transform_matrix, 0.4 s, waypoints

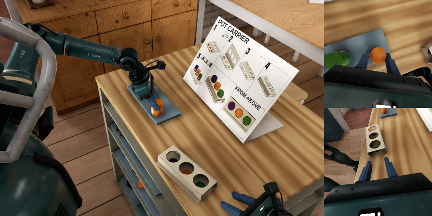R 531 2 55, -32 80 -50, 93 37 -1, 36. L 453 441 63, 40 -14 -90, -31 -95 1, 43. Camera 226 -325 769, 23 70 -68, 95 -30 0
right matrix: -0.179 0.929 -0.324 0.531 0.465 0.371 0.804 0.002 0.867 -0.007 -0.498 0.055; gripper: 0.036
left matrix: 0.859 -0.315 0.403 0.453 -0.280 -0.949 -0.145 0.441 0.428 0.012 -0.904 0.063; gripper: 0.043

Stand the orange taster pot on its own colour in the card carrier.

left matrix: 0.854 -0.323 0.408 0.454 -0.286 -0.946 -0.151 0.414 0.434 0.012 -0.901 0.085; gripper: 0.035
